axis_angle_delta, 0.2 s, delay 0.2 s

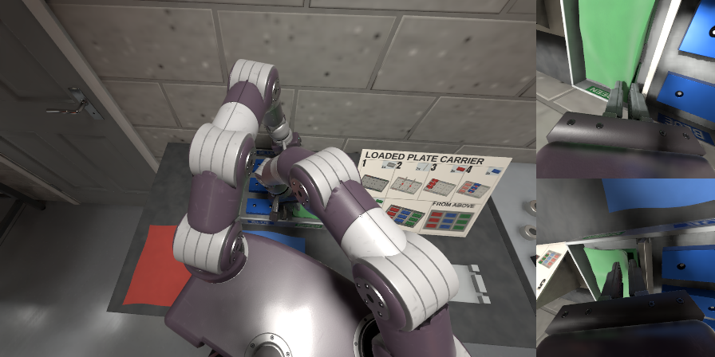R 334 113 71, 16 -35 -92, -38 84 -38, 15. L 513 195 70, 16 -36 -92, -37 84 -39, 15. Base. Camera 2 34 819, 44 24 -86, 48 -88 0

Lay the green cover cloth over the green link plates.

right position: -0.5 1.0 2.6; rotation: 0.87 0.49 0.08 1.0; gripper: 2.6
left position: -0.5 0.9 2.6; rotation: 0.94 0.35 0.00 1.7; gripper: 2.7
base: 0.0 0.0 0.0
